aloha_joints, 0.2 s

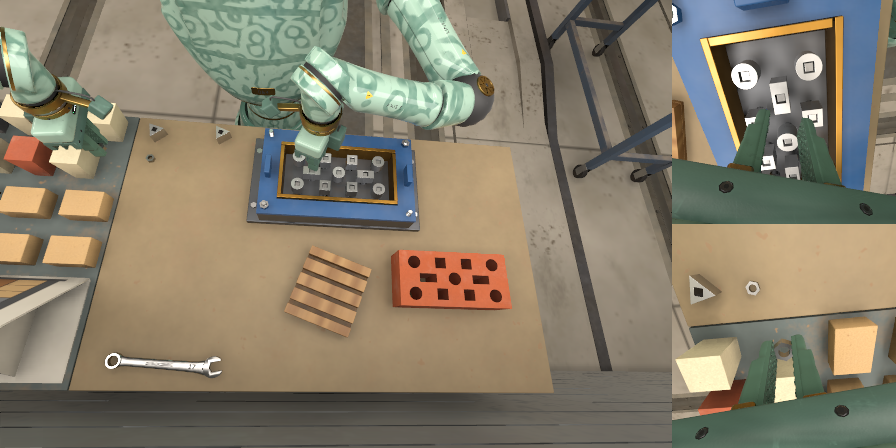R joints 93 70 -79 130 -128 117 105, 380 -303 115, 0 0 -100, 100 9 0, 16. L joints 82 36 -66 124 137 -139 -157, 394 124 120, 1 0 -100, -92 40 0, 28. Torso joints 280. Base. Camera 728 97 691, -32 10 -94, 2 99 10
[1.423, 0.630, -1.158, 2.163, 2.394, -2.418, -2.739, 0.25, 1.627, 1.219, -1.385, 2.262, -2.237, 2.049, 1.835, 0.14, 0.280, 0.000, 0.000, 0.000]

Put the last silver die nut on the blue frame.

[1.422, 0.630, -1.157, 2.163, 2.393, -2.418, -2.740, 0.25, 1.628, 1.217, -1.386, 2.261, -2.238, 2.051, 1.835, 0.00, 0.280, -0.009, -0.005, -0.108]
